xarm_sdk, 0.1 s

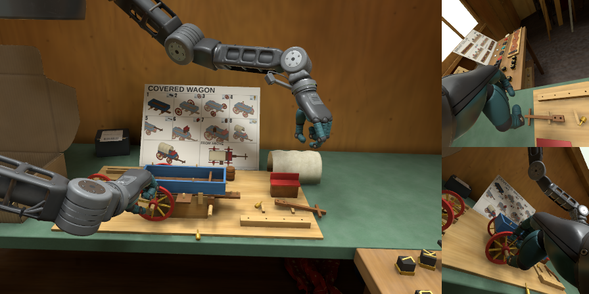R 386 -60 915, -1 56 -83, -14 82 55, 29, tips 15 28 125, 26 77 127, 6 66 125, -10 40 66. L 694 218 1014, 0 -2 -100, -75 66 -1, 11, tips 17 -29 106, 18 -65 107, 6 -43 74, -10 -40 66. Base. Camera 797 -569 1308, -37 85 -37, 91 41 3
right.set_servo_cartesian([385.9, -59.7, 915.3, 146.4, 4.1, -172.8])
right.set_gripper_position(255)
right.move_thumb(14.9, 27.7, 124.6)
right.move_index(25.9, 76.8, 126.6)
right.move_middle(6.3, 66.2, 124.9)
right.move_ring(-10.0, 39.9, 66.1)
left.set_servo_cartesian([694.4, 217.7, 1013.6, -179.4, -0.6, -131.3])
left.set_gripper_position(94)
left.move_thumb(17.5, -28.8, 106.4)
left.move_index(17.9, -65.4, 107.4)
left.move_middle(6.3, -43.4, 73.8)
left.move_ring(-10.2, -40.4, 65.9)
base.move(0.0, 0.0, 0.0)

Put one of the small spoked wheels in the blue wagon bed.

right.set_servo_cartesian([347.5, -64.4, 936.6, 151.5, 6.6, -169.8])
right.set_gripper_position(266)
right.move_thumb(15.0, 24.8, 124.6)
right.move_index(23.9, 69.8, 125.6)
right.move_middle(6.3, 68.7, 125.0)
right.move_ring(-10.0, 40.8, 65.8)
left.set_servo_cartesian([694.2, 217.2, 1013.3, -179.4, -0.6, -131.3])
left.set_gripper_position(91)
left.move_thumb(17.5, -29.1, 106.4)
left.move_index(17.8, -65.5, 107.5)
left.move_middle(6.3, -43.4, 73.9)
left.move_ring(-10.2, -40.4, 66.0)
